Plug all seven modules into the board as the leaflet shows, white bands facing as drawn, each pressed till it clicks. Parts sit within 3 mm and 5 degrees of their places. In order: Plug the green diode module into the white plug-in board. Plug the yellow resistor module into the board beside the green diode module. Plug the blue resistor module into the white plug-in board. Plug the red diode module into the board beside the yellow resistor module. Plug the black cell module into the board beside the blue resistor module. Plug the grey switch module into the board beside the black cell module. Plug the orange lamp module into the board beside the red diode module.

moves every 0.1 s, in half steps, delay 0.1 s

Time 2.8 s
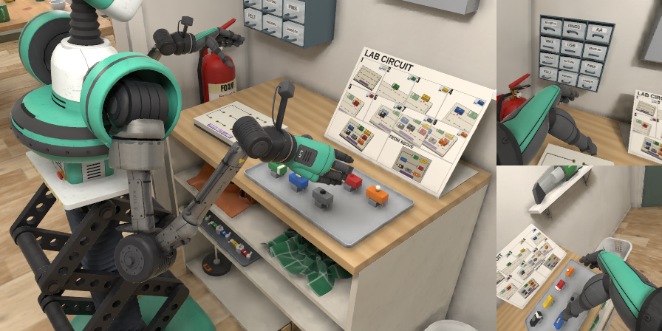C534 R534635462527552581587523457096t515488623i521606624m504606625r487607622l472604602e442667424 L487629603583556494470535411096t515512623i521394624m504394625r487393622l472396602e378671579

hold
R500496500 L500496500
R499486498e502492506 L499484498e507492483
R499472498e502480509 L499470498e510482469
R499458498502500499500e499464508 L499456498502500499500e508466464
R499452498e503458503 L497450500e508458469
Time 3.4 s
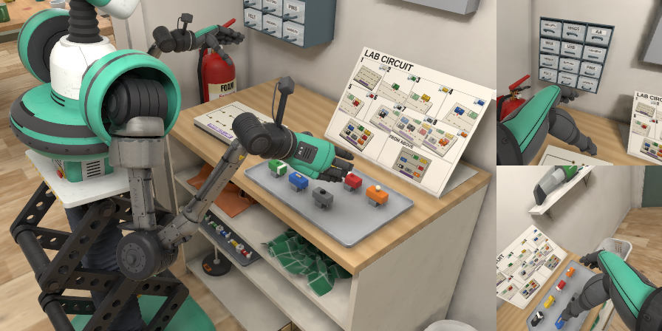C534 R534632461527552581587523457096t515488623i521606624m504606625r487607622l472604602e443666425 L487626603583556493470535411096t515512623i521394624m504394625r487393622l472396602e380670576

R499442498e511454501 L497442500e513452475
R500444500e511454501 L500446500e513452478
R500450500e505456503 L501452502e507452481
R500456500e500456503 L501456502e503454482
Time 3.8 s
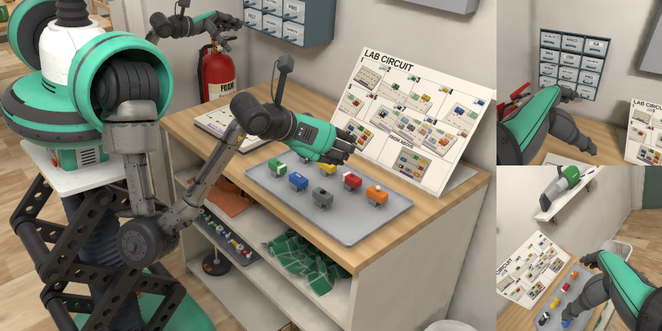C534 R533621461527551582587523457096t515488623i521606624m504606625r487607622l472604602e445657425 L487615602583556494470535411096t515512623i521394624m504394625r487393622l472396602e382661571

R500456500e500456503 L498456501e501454483
R498454501e501456502 L499454498e502454485
R500454500e503456503 L500454500e502454485
R500458500e500458506 L501458502e501454486
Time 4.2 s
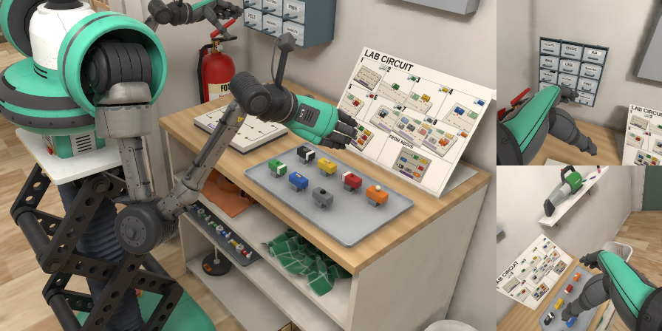C534 R533612461527551582587523457096t515488623i521606624m504606625r487607622l472604602e445648426 L487606603583556494470535411096t515512623i521394624m504394625r487393622l472396602e383651568

R500458500e500458506 L501458502e501454486
R500458500e500458506 L500458500e502454485
R500456500e501456504 L500458500e502454485
R500456500e501456504 L500458500e502454485
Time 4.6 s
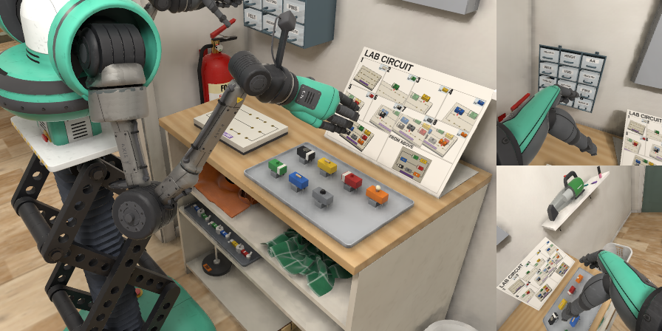C534 R533603461527551582587523457096t515488623i521606624m504606625r487607622l472604602e445639427 L487597603583556494470535411096t515512623i521394624m504394625r487393622l472396602e383642565

R500456500e501456504 L500458500e502454485
R501458502e501456507 L500458500e502454485
R501458502e499458508 L500458503e504454483
R500462500e496458511 L501462502e503456479
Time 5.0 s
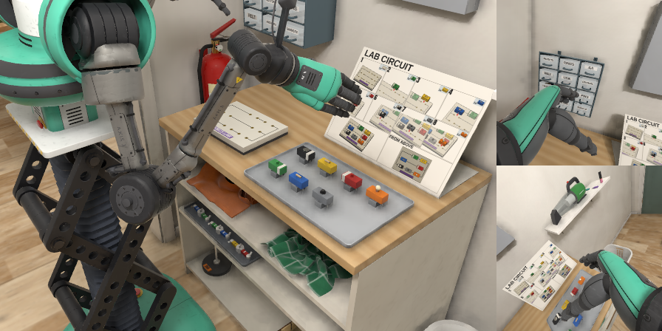C534 R534593462527551582587523457096t515488623i521606624m504606625r487607622l472604602e446629428 L487588603583556494470535411096t515512623i521394624m504394625r487393622l472396602e384631561

R500472500498500501500e491464514 L500472500e499460477
R500486500e493478514 L500486500498500501500e500476479
hold
hold
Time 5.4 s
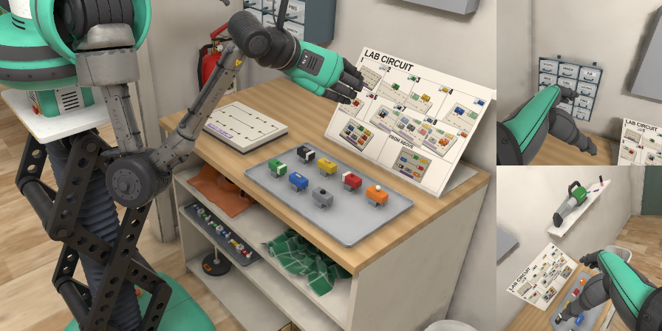C534 R534588462526552581587523457096t515488623i521606624m504606625r487607622l472604602e444624430 L487583603583556494469535411096t515512623i521394624m504394625r487393622l472396602e384625558

hold
L500496500
hold
hold
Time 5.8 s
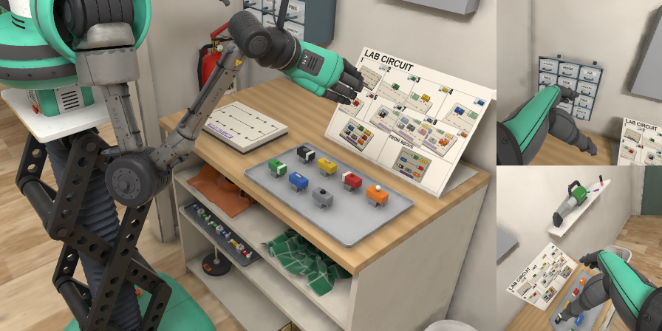C534 R534589462526552581587523457096t515488623i521606624m504606625r487607622l472604602e444624431 L487583603582556493469534411096t515512623i521394624m504394625r487393622l472396602e384625558

B500498494
B500494484
B501489471
B501485459
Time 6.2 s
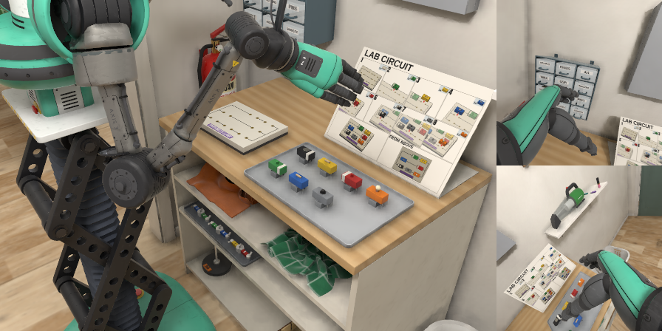C534 R533588457529552580586523455096t515488623i521606624m504606625r487607622l472604602e444624429 L490583600582556491467534412096t515512623i521394624m504394625r487393622l472396602e386625557

B501481448
B501477438
B501474430
B500472423
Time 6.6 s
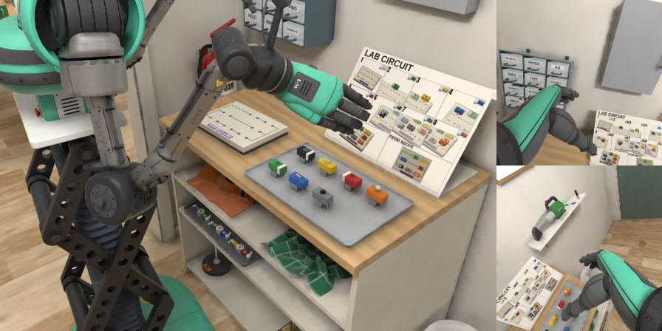C534 R531589431540552575578523442096t515488623i521606624m504606625r487607622l472604602e439624418 L510583578580556479454534418096t515512623i521394624m504394625r487393622l472396602e399625553

B500470418
B501469415
B501468414
B500469416
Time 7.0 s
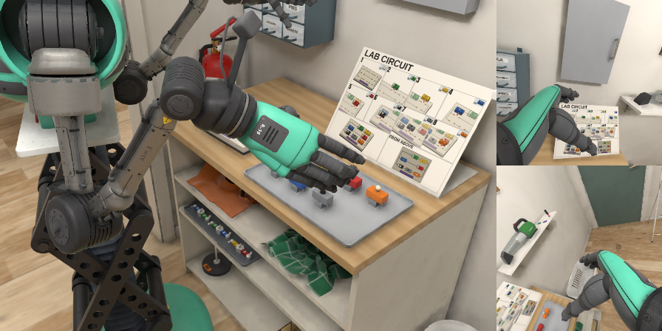C534 R519589392556552564563523426096t515488623i521606624m504606625r487607622l472604602e427624401 L532583540573556461437534431096t515512623i521394624m504394625r487393622l472396602e418625541

B500470419
B500472424
B501474430
B501478439
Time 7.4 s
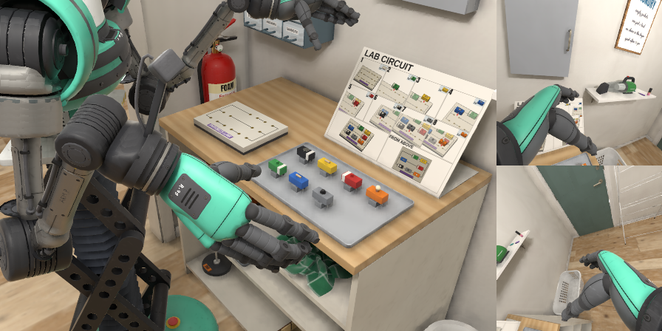C534 R500589358569552551546524414096t515488623i521606624m504606625r487607622l472604602e412624387 L545583500563556446423534446096t515512623i521394624m504394625r487393622l472396602e434625526

B501482449
B501485460
B501490472
B500495485
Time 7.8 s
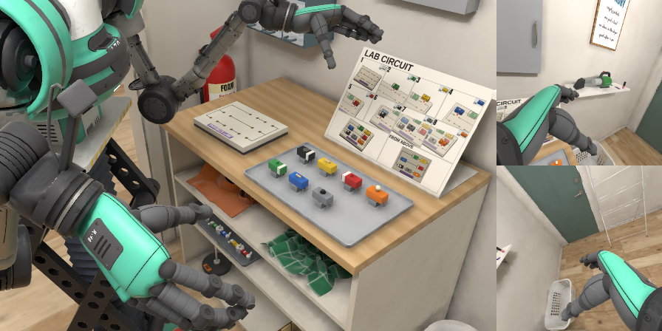C534 R484589339575552540533524409096t515488623i521606624m504606625r487607622l472604602e399624379 L549583473555556438416534458096t515512623i521394624m504394625r487393622l472396602e444625512

hold
hold
hold
hold
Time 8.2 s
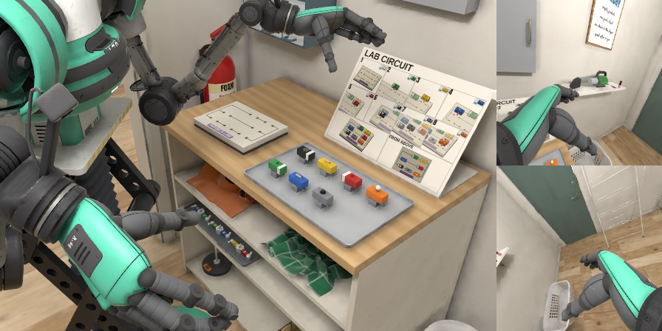C534 R483588339576552540532523408096t515488623i521606624m504606625r487607622l472604602e398624379 L549583472554556437416534458096t515512623i521394624m504394625r487393622l472396602e444625512

hold
hold
hold
hold
